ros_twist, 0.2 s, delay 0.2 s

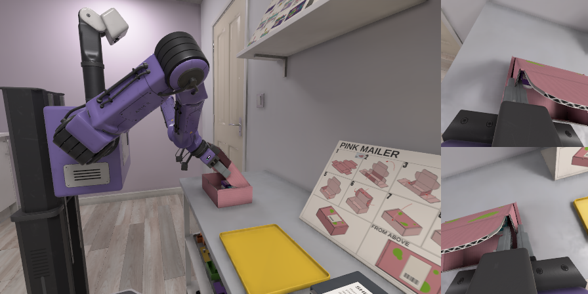R 480 -84 134, 72 -1 -70, -6 -100 -4, 14. L 482 119 130, 73 2 -69, 6 -100 4, 2. Base. Camera 212 -817 362, 32 93 -16, 95 -32 0

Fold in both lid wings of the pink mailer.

right_twist: {linear: {x: -0.022, y: -0.080, z: 0.101}, angular: {x: -0.01, y: 0.15, z: 0.05}}
right_gripper: {position: 0.014}
left_twist: {linear: {x: 0.000, y: 0.000, z: 0.000}, angular: {x: 0.00, y: 0.00, z: 0.00}}
left_gripper: {position: 0.004}
cmd_vel: {linear: {x: 0.000, y: 0.000}, angular: {z: 0.00}}
